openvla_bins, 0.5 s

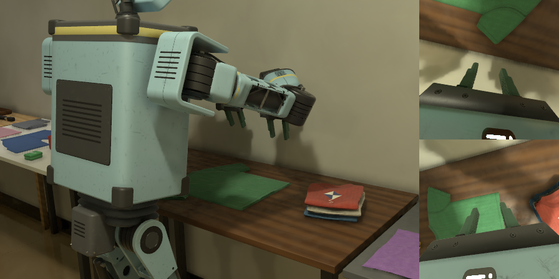R 250 -16 1750, 18 90 40, 76 13 -64, 48. L 111 -64 1952, 30 81 50, -74 -13 66, 48. Base. Camera 1408, -5 -97 -26

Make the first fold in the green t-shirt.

129 173 139 126 128 129 110 129 173 139 125 128 129 111 128 128 128
